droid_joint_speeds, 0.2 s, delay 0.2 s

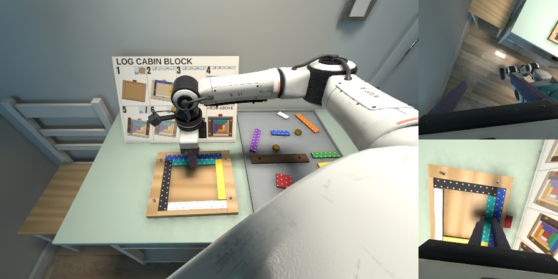R joints 76 44 -88 102 -102 85 0, 454 -199 33, 0 0 -100, 85 -53 0, 22. L joints 33 120 -10 124 126 -96 25, 259 402 307, 0 0 -100, 0 -100 0, 128. Torso joints 357. Base. Head -34 48. Camera 135 -44 525, 55 -38 -74, -56 -83 0

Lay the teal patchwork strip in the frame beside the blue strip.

[0.00, 0.00, 0.00, 0.00, 0.00, 0.00, 0.00, 0.71, 0.00, 0.00, 0.00, 0.00, 0.00, 0.00, 0.00, 0.00, 0.000, 0.000, 0.000, 0.00, 0.00, 0.00]
